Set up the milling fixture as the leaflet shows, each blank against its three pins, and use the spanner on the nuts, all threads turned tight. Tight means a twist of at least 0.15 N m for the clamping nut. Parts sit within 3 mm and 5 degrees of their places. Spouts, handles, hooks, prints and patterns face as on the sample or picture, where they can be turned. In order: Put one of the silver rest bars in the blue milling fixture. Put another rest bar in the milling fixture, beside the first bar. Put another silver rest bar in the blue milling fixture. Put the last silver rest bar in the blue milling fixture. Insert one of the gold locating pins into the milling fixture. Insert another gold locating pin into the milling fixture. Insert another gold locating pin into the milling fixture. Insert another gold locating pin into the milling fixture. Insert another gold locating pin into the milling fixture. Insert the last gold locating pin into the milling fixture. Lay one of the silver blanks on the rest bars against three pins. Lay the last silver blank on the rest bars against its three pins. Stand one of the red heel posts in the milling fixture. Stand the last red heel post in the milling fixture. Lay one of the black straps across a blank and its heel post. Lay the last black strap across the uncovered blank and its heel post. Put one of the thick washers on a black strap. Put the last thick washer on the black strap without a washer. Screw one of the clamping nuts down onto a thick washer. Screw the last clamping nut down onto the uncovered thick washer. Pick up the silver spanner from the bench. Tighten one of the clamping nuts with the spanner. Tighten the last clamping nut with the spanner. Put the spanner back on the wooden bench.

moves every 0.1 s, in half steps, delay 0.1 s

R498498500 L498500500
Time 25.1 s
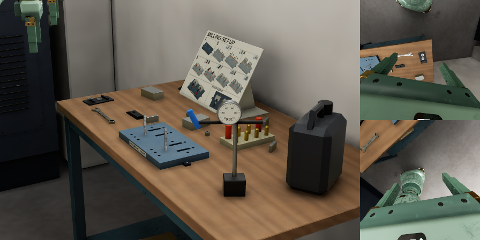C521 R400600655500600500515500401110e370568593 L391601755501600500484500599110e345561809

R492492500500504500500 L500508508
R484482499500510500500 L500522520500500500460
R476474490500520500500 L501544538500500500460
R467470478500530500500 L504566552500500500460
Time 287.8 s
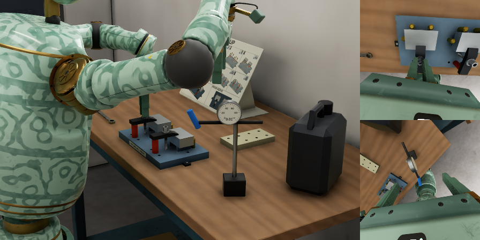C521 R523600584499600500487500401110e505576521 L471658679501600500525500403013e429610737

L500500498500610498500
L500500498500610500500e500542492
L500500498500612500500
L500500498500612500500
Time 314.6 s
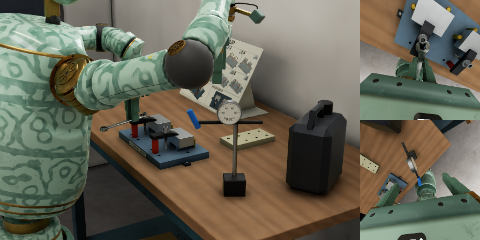C521 R523600584499600500487500401110e505576521 L463658668501600500569499428015e433612734

L490500512500532500500e485518507
L496500511502520500500e491514504
L502498510
L501498506500500502500
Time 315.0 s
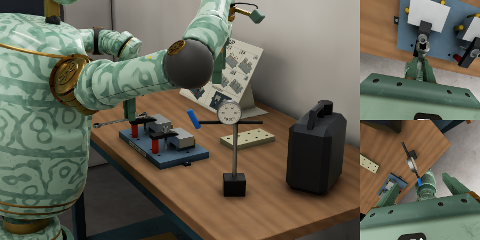C521 R523600584499600500487500401110e505576521 L461658671502600500553499415015e430615736

hold
L498500500
hold
hold
L503498504
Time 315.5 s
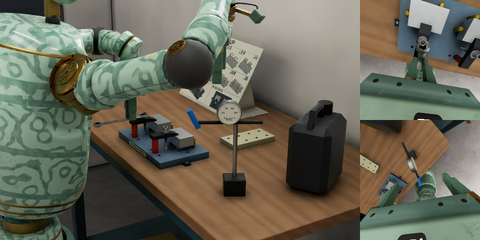C521 R523600584499600500487500401110e505576521 L462658671501600500552499415015e430615736

L505498507500500500500
L506498509500506500500
L502498510500512500500
L498498509500522500500
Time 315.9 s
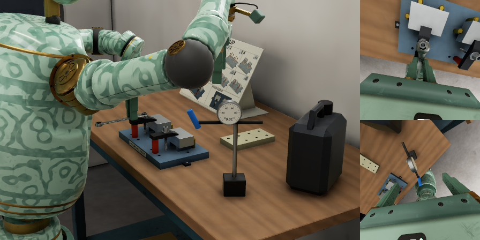C521 R523600585499600500487500401110e505576521 L463658673501600500551499414015e429615736

L494500509500532500500
L492500512500536500500
L494498511500538500500
L494498513502538500500
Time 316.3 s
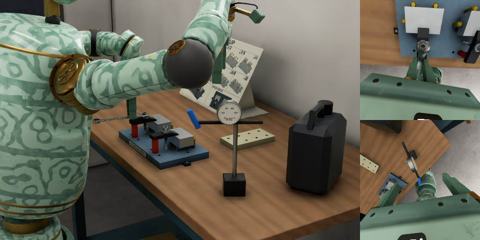C521 R523600585499600500487500401110e505576521 L462658675501600499532499405015e426617737

L494498513502536500500
L496498513500536500500
L496498513500536500500e488520502
L498500513500538500500
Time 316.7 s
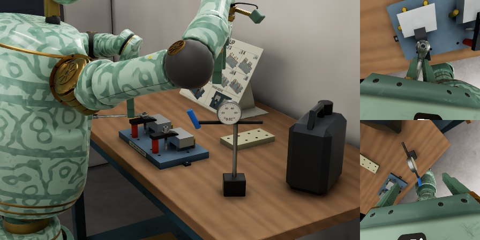C521 R523600584499600500487500401110e505576521 L461658678502600499505499400015e424619738

L500500512502538500500
L500498512502538500500
L500498512500536500500
L502498512500536500500
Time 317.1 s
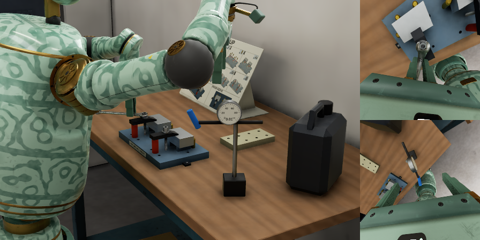C521 R523600585499600500487500401110e505576521 L461658681502600500477500403015e421623739

L502500512500538500500
L504500511500538500500
L504498509500538500500
L506498509500538500500e496500501
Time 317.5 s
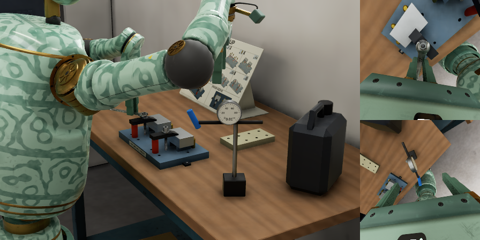C521 R523600585499600500487500401110e505576521 L462658683502600499451500413015e419626739

L506498509500538500500
L506498509500536500500
L506498509502536500500e498502500
L507500507502538500500e500496502
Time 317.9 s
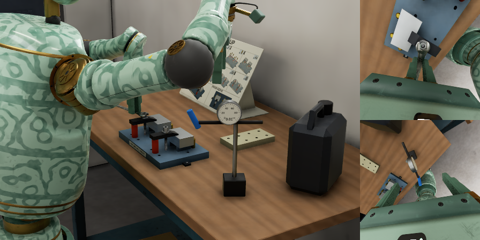C521 R523600585499600500487500401110e505576521 L464658686501600499430500429015e418627739

L507500507500536500500
L505500503500524500500
L500498500
hold
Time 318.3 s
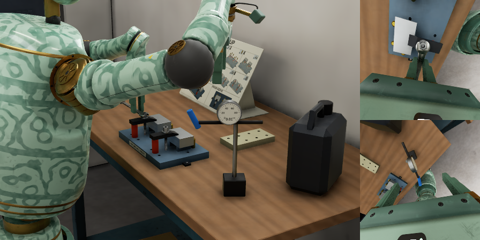C521 R523600585499600500487500401110e505576521 L466658687502600499415501447015e418627739

hold
L495498497500496502500
L491498498500492502500
L487498505498492500500
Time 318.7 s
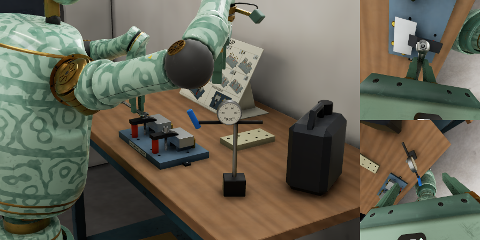C521 R523600585499600500487500401110e505576521 L465658687501600500416501446015e419626739

L481500510
L476500515
L476498515
L479490510500494500500
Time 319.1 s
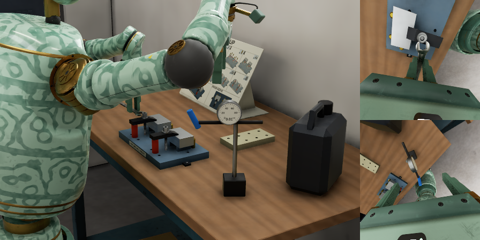C521 R523600585499600500487500401110e505576521 L462659690501600499417500444015e415626741

L486484501500484502500
L489480494502474502500
L488476490502466500500
L486476488500462500500
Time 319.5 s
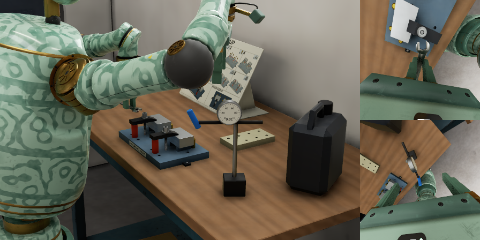C521 R523600584499600500487500401110e505576521 L459655690501600499425500434015e413622743

L488478488498462500500
L489480484500462500500
L490480481500462500500
L492482479500462500500
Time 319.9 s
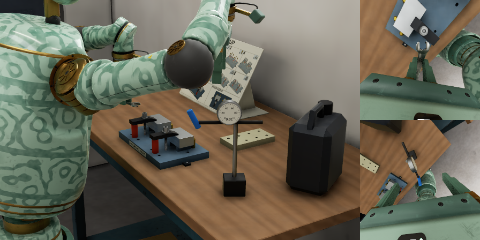C521 R523600585499600500487500401110e505576521 L456651687501600499447500415015e414615744

L494484477500462500500
L496486476500462500500
L497488474500462500500
L499490474500462500500
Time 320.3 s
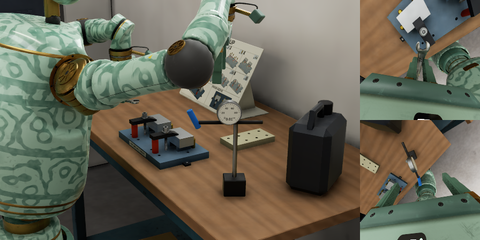C521 R523600584499600500487500401110e505576521 L455648682502600500473500404015e417609743

L501492473500462500500e526484489
L503496473500462500500
L505498473500462500500
L507498474498462500500
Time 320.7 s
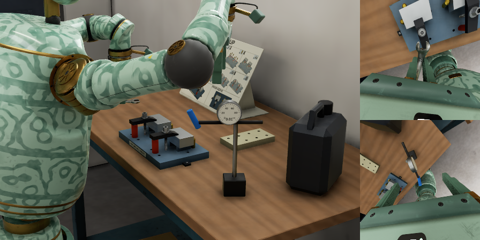C521 R523600584499600500487500401110e505576521 L456647676502600500500500400015e423605741

L507500474498462500500
L507502474500460500500
L509502474500462500500
L512502475500462500500
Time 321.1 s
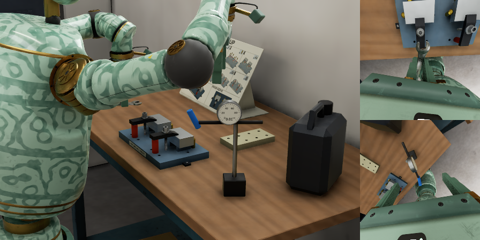C521 R523600585499600500487500401110e505576521 L457648671502600500529500404015e429601738

L512504477500462500500
L514504477500462500500
L514506477500462500500
L514506479500462500500
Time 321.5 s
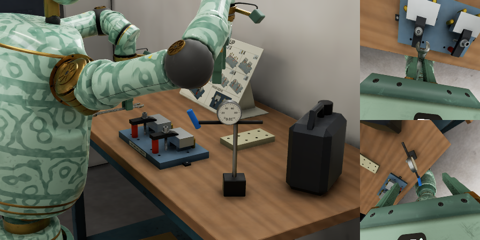C521 R523600584499600500487500401110e505576521 L460649666501600500554500416015e434598734

L515508481500462500500
L515510483500462500500
L517510483500462498500e517502484
L517510484500462498500
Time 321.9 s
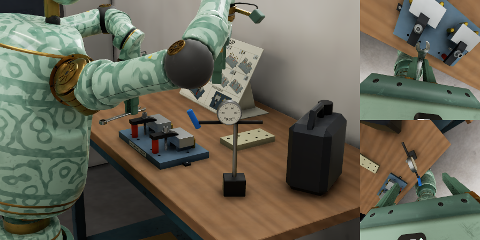C521 R523600584499600500487500401110e505576521 L464651662501600501576500435015e438595730

L518514488500462500500
L519516494500462500500
L518516501500462500500
L516516507500462500500
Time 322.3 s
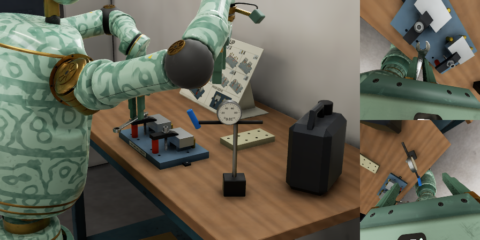C521 R523600584499600500487500401110e505576521 L468654660501600501591500459015e442595727

L512516512500464500500
L509514515500472498500
L505512515500480498500
L502506510500488500500
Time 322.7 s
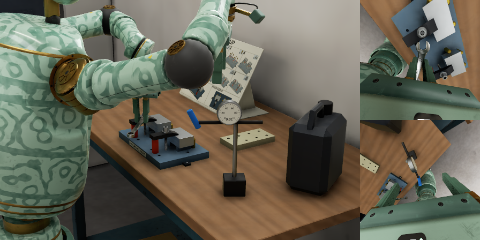C521 R523600584499600500487500401110e505576521 L471658662501600501598499481015e441596728

hold
hold
hold
L501498504
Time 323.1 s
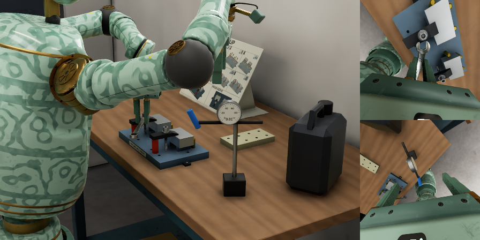C521 R523600584499600500487500401110e505576521 L471658663501600501599499484015e441596728

L501498506498498500500
L499498506
L497498507
L495498505500504500500
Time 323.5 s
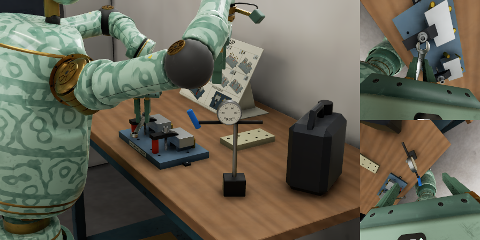C521 R523600584499600500487500401110e505576521 L471658665501600500599499485015e440596729

L492498501500510500500
L488498500500520500500
L484498501500530500500
L480498504500534500500
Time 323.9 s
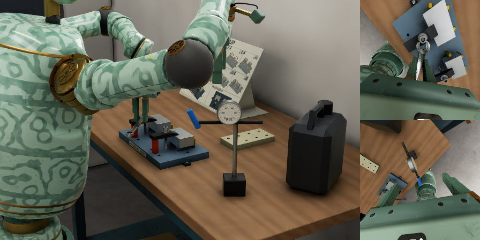C521 R523600584499600500487500401110e505576521 L470658665501600500597499475015e439597730

L483500505500532500500
L489500508500520502500
L496498509
hold
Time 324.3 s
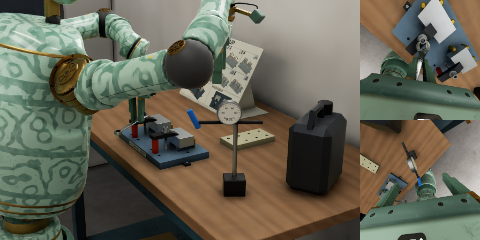C521 R523600584499600500487500401110e505576521 L467658667501600500590499456015e437599732

hold
hold
L499498506
L500498510500500500500
L498500513500504500500
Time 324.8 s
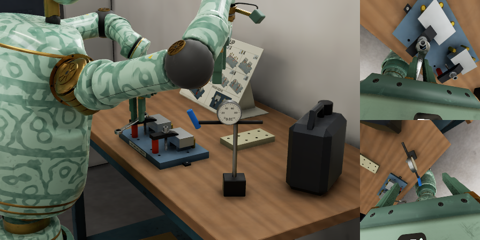C521 R523600584499600500487500401110e505576521 L467658668501600500590499456015e436599733

L496500509500510500500
L491498506500522500500
L489498506500532500500
L487498507500536500500e489520508
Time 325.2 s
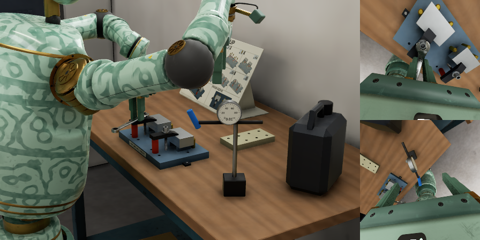C521 R523600584499600500487500401110e505576521 L467658669501600500584499446015e434600734

L487498508500538500500
L487498508500538500500
L489498508500538500500
L490498510500538500500
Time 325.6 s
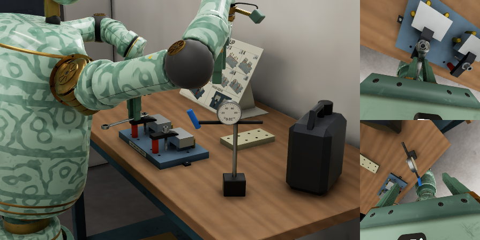C521 R523600584499600500487500401110e505576521 L464658671501600500567499425015e432604736

L490498510500540500500
L490498510500540500500
L492498512500538500500
L492498512500538500500
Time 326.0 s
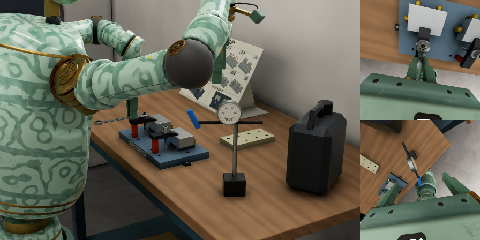C521 R523600585499600500487500401110e505576521 L463658674501600500544499410015e429606738

L494498511500540500500
L494498513500540500500
L494498513500542500500
L496498513500542500500
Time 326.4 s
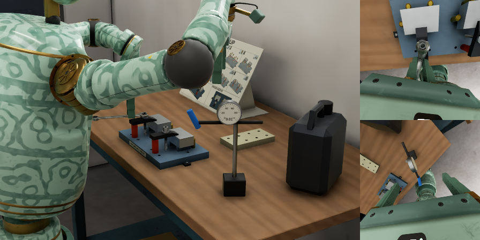C521 R523600584499600500487500401110e505576521 L461658676501600500518499402015e426609739

L498498513500540500500
L498498513500540500500
L501498514500542498500
L501498514500544498500
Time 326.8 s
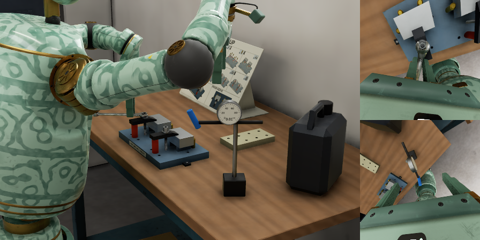C521 R523600584499600500487500401110e505576521 L461658679501600499491499400015e423611740

L503498514500544500500e488522502
L503498514500542500500
L504500511500540500500
L503500507502528500500
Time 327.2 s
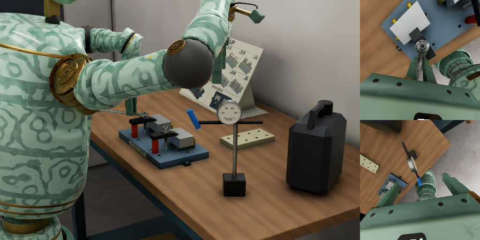C521 R523600584499600500487500401110e505575521 L461658682501600499465499406015e420615741

L503500504502516500500
hold
hold
L500498498500498498500
